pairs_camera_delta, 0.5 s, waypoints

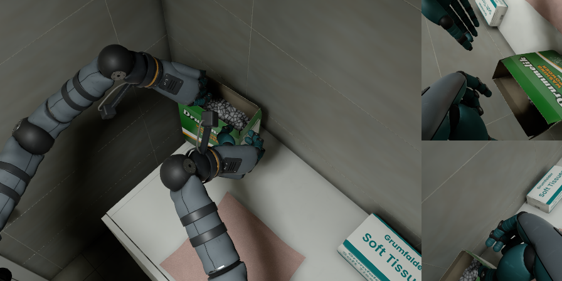R 61 -15 946, 6 -46 88, 94 32 11, 30, tips 15 24 125, 21 69 125, 4 69 125, -12 70 122, -28 72 109. L -43 -120 998, 24 -25 94, -84 -54 7, 51, tips 15 -2 125, 15 -92 126, 6 -43 74, -10 -40 67, -21 -39 60. Camera 1166, -3 -45 -89

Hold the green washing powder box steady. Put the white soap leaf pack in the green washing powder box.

done
